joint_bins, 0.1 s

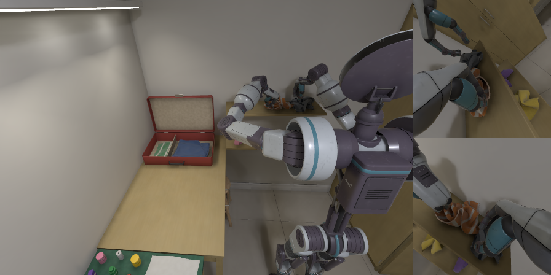R joints 65 12 -29 96 23 -101 26, 787 -45 479, 10 1 -100, 99 12 10, 37, tips 22 29 153, 30 87 155, 5 87 155. L joints 73 34 -49 81 81 -72 -59, 825 139 397, 40 3 -92, -7 100 0, 0, tips 21 -46 154, 26 -62 154, 9 -56 79. Torso joints 570. Base. Camera -593 490 1056, 82 9 -56, 7 -100 -6

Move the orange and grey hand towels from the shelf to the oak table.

128 128 128 128 128 128 128 79 128 128 128 128 128 128 128 128 128 129 129 129 128 130 125 128 0 128 128 128 128 128 128 128 128 128 128 128 128 128
